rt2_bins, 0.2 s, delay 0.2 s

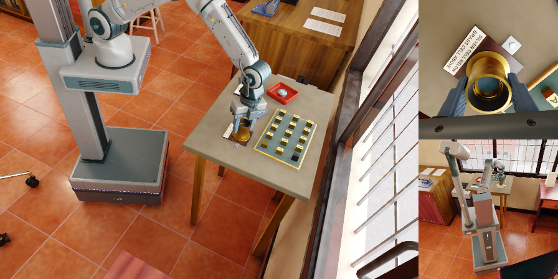R 588 -323 846, 0 0 -100, 94 35 0, 50. Base. Camera 416 -1014 1516, 6 68 -73, 100 2 9

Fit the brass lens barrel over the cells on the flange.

0 128 128 128 128 128 48 163 128 128 128
